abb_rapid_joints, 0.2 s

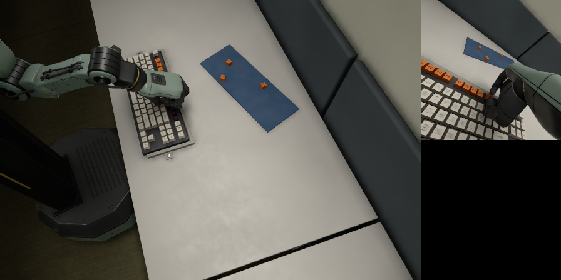R joints 39 -3 121 14 -83 -20, 464 -229 833, 0 0 -100, 96 -28 0, 2, tips 22 40 129, 24 70 131, 8 53 78, -14 50 69. Torso joints 632. Camera 370 -762 1620, 16 41 -90, 89 -46 -5
MoveAbsJ [39.2,-2.9,120.6,13.6,-83.1,-20.2], vmax, fine, tool0;
g_MoveTo 1.9;
Set_thumb [22.2,40.4,128.9];
Set_index [24.2,69.5,131.2];
Set_middle [8.4,53.2,77.8];
Set_ring [-14.1,50.4,69.1];
Set_torso [632.2];

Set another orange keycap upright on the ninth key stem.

MoveAbsJ [39.2,-3.1,120.4,13.6,-82.8,-20.3], vmax, fine, tool0;
g_MoveTo 3.9;
Set_thumb [22.2,38.4,128.9];
Set_index [24.2,71.5,131.2];
Set_middle [8.4,51.9,77.7];
Set_ring [-14.1,50.5,69.0];
